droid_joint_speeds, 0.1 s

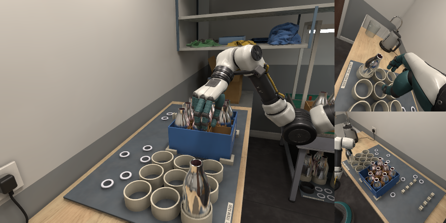R joints 45 23 104 63 -102 -23, 551 -219 1155, 15 19 -97, 59 77 24, 45, tips 15 17 124, 23 77 125, 6 78 126, -10 40 66, -21 39 60. Torso joints 405. Base. Camera 607 330 1409, 11 -93 -36, -99 -9 -5

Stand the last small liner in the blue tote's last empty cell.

[0.14, -0.79, -0.18, -0.80, -0.14, -0.16, 0.53, 0.000, 0.000, 0.000, 0.000, 0.000, 0.000, 0.000, 0.000, 0.000, 0.000, 0.000, 0.000, 0.000, 0.000, 0.000, 0.000, 0.000, 0.000, 0.00]
